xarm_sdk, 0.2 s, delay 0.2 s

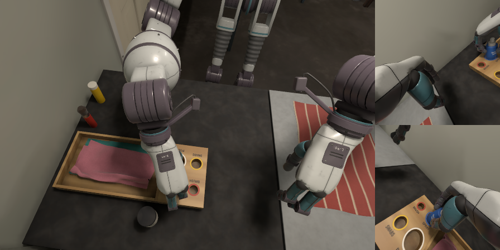R 855 -149 93, 0 0 -100, 90 44 0, 31, tips 22 30 153, 30 78 154, 5 86 155. L 808 117 173, 0 0 -100, -99 12 0, 50, tips 21 -23 153, 30 -93 154, 6 -93 154. Base. Camera 970 -109 625, -49 -7 -87, -21 98 4
right.set_servo_cartesian([854.8, -149.2, 92.5, -179.8, -0.1, 116.4])
right.set_gripper_position(222)
right.move_thumb(22.3, 30.2, 153.4)
right.move_index(30.1, 77.8, 154.2)
right.move_middle(5.3, 85.7, 154.7)
left.set_servo_cartesian([807.6, 116.7, 173.4, 179.7, 0.2, -96.6])
left.set_gripper_position(357)
left.move_thumb(21.2, -22.8, 153.1)
left.move_index(29.8, -93.0, 154.1)
left.move_middle(6.2, -93.4, 154.2)
base.move(0.0, 0.0, 0.0)

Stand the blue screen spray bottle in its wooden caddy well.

right.set_servo_cartesian([849.7, -161.7, 152.3, -179.9, 0.2, 115.4])
right.set_gripper_position(369)
right.move_thumb(21.3, 20.4, 153.2)
right.move_index(29.9, 94.9, 154.2)
right.move_middle(5.8, 95.6, 154.7)
left.set_servo_cartesian([807.6, 116.2, 173.7, 179.7, 0.3, -96.6])
left.set_gripper_position(360)
left.move_thumb(21.3, -22.9, 153.1)
left.move_index(29.3, -93.3, 154.7)
left.move_middle(6.1, -93.0, 154.2)
